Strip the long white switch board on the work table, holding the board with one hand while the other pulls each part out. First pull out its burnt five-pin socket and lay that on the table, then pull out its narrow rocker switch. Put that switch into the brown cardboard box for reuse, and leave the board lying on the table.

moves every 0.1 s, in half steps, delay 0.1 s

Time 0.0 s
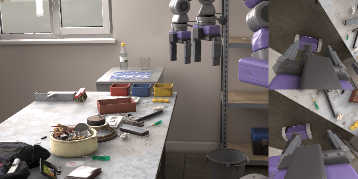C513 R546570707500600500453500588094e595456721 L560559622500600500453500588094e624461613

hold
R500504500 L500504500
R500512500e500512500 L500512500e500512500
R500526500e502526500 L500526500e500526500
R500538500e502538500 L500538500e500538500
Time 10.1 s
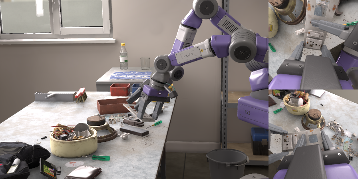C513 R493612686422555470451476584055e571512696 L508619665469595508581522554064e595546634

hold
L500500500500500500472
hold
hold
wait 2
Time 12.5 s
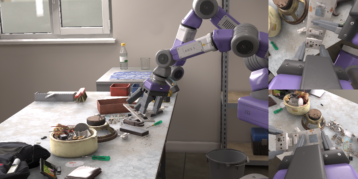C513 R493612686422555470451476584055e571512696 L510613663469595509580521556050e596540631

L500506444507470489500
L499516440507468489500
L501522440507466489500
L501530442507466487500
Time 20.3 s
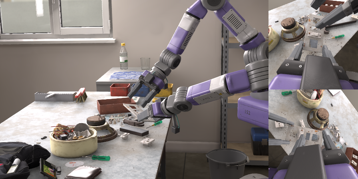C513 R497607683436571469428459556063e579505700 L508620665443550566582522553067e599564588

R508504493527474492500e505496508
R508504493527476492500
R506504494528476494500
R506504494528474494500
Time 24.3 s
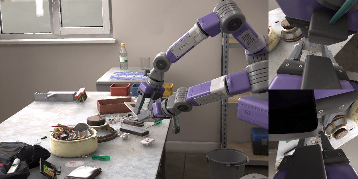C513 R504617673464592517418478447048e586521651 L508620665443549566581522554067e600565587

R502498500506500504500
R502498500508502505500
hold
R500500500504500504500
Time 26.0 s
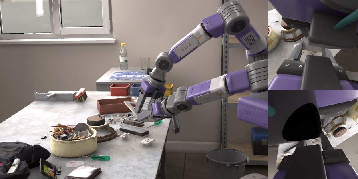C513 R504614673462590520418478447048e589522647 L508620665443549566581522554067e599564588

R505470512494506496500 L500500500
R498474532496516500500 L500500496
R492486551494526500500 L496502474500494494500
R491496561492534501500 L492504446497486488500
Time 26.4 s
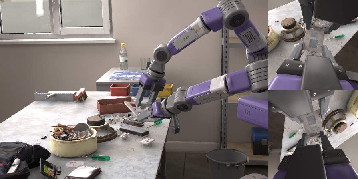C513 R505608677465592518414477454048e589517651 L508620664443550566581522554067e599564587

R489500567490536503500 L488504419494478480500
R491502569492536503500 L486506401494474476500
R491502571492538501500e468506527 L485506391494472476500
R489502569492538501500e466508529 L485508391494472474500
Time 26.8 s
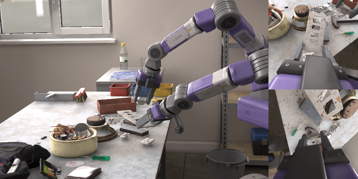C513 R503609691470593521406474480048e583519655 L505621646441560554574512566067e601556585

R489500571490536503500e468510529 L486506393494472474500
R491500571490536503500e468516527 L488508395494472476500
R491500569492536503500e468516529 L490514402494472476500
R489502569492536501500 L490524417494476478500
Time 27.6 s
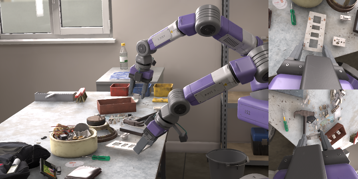C513 R499609721479595522411472536048e569525668 L502633613447578533552500585067e601554587

R489504569492536501500 L498516500
R489504567492536503500 L500512500
R489504567490538503500
R491502569490538503500
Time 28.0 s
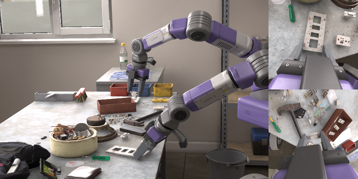C513 R496610735484597521424475560048e562530677 L502637613447578532552500585067e600558587

R491504569492536503500
R489504567492536503500
R489504567490536501500
R489504567490536501500
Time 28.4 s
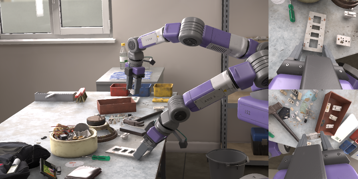C513 R494611750488598518444479580048e556537689 L501637613447578532552500585067e600558587

R491504567492536503500
R491504565492536503500
R491508561490536503500
R490518555492534503500
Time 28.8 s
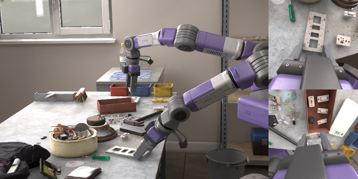C513 R492612764492599514468484593048e553545705 L502637613447578532552500585067e600558587

R493538541494522502500
R496556524
R497566512500502500500
R498564504
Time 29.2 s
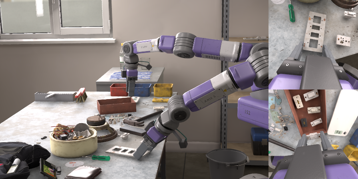C513 R491621772493599511481488597048e553554718 L501637613447578532552500585067e600558587

R500550500
R500532498
R500522498
R500520500
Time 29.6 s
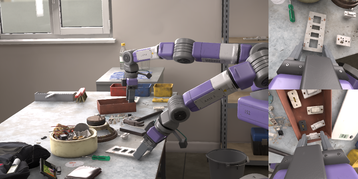C513 R491630772493599512481487597048e553560719 L501637613447578532552500585067e600558587

R500518502
R500512500
R500506500
R500502500
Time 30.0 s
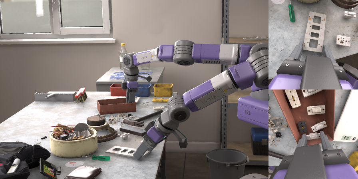C513 R491634772493599512481487597048e553562719 L501637613447578532552500585067e600558587

hold
hold
R500500500500500500510 L500500500500500500510
R500500500500500500508 L500500500500500500509
hold
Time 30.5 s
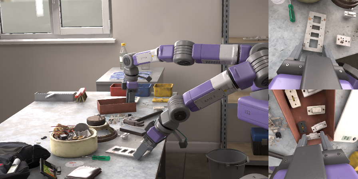C513 R491634772493599512481487597050e553563720 L501637613447578532552500585067e600558587

hold
R500494500 L500494500
R500482500 L500482500
R500466500 L502464502
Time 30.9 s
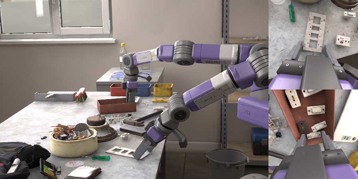C513 R490633772493599512481487597056e553562720 L501636613447578532552500585076e600558587

R500450500 L504450504
R500432500 L510438505
R500416500 L517428509
R500418500 L519432509
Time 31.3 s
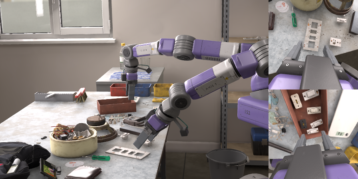C513 R491621772493599512481487597056e553557719 L503624614446578532552501585076e602550586

R500434500 L517446509
R500460500 L510468505
R500484500 L504486504
hold
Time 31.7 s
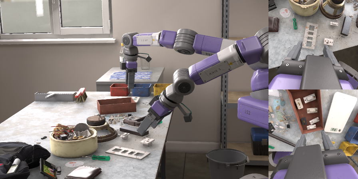C513 R491609772493599512481487597056e554550720 L506614615446578532552501585076e605540586

L500500500
hold
hold
hold
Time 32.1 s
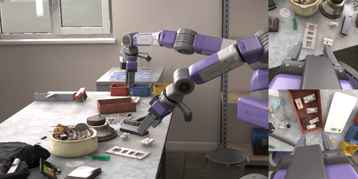C513 R491609772493599512481487597056e555550720 L506614616447578532552500585076e606539586

hold
hold
hold
hold
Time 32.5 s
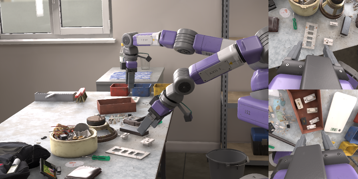C513 R491609772493599512481487597056e554550720 L506614616447578532552500585076e606539586

done
